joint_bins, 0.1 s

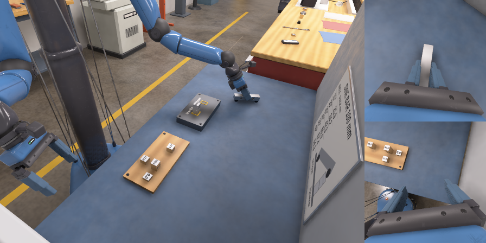R joints 27 3 108 26 -94 122, 504 -322 150, 43 27 -86, 59 -80 5, 94. L joints 27 22 59 -11 -46 -161, 610 515 33, 46 39 -80, 65 -76 0, 25. Torso joints 838. Base. Camera 937 -379 614, -48 59 -65, 75 66 4

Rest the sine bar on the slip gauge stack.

128 128 128 128 128 128 255 128 126 140 129 119 126 1 128 128 128 128
